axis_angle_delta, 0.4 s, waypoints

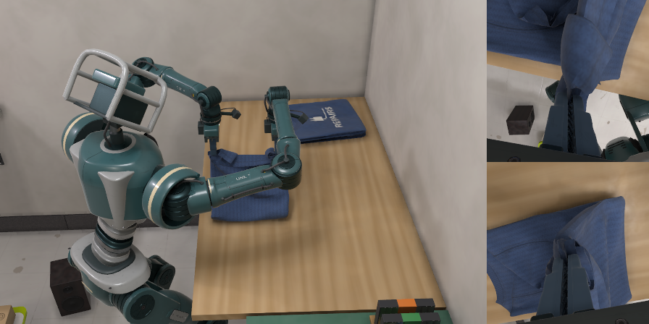R 517 -181 1023, 0 1 -100, -70 -71 0, 3. L 363 -26 1026, -1 1 -100, -70 -71 0, 3. Base. Camera -604 -1155 2079, 56 57 -60, 70 -72 -3

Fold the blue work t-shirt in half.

right position: -0.1 -0.1 0.1; rotation: 0.83 -0.55 0.08 0.1; gripper: 0.5
left position: -0.1 -0.1 0.0; rotation: 0.66 -0.75 0.08 0.1; gripper: 0.5
base: 2.9 2.9 0.0
